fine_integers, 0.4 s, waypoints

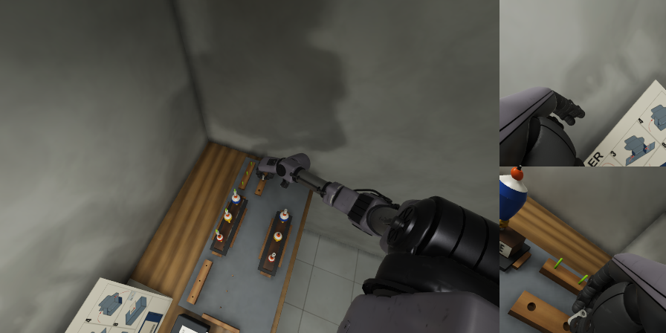R 422 -474 66, 9 1 -100, 98 16 9, 2, tips 15 38 124, 21 57 125, 5 53 126, -11 41 61, -27 39 55. L 450 340 395, 0 0 -100, -100 0 0, 96, tips 15 12 123, 26 -105 124, 5 -106 125, -16 -106 122, -40 -102 103. Base. Head -54 60. Camera 199 -54 987, 29 -40 -87, -81 -58 0
42209,-47382,6623,19911,23511,1045,187,1491,3833,12439,2135,5730,12475,500,5309,12552,-1149,4088,6082,-2734,3859,5478,44970,34008,39545,22211,-22212,4,9600,1502,1200,12308,2592,-10545,12443,500,-10622,12529,-1612,-10634,12168,-3973,-10204,10317,0,0,0,-9479,10520

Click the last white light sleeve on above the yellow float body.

39490,-44571,13624,19915,23516,1071,11,1497,4378,12266,2133,5510,12403,500,5083,12388,-1149,4189,5965,-2711,3866,5470,44951,34000,39559,22217,-22218,-3,9600,1500,1194,12310,2592,-10540,12445,500,-10616,12531,-1612,-10633,12168,-3972,-10201,10319,-6,-41,-4,-9474,10519
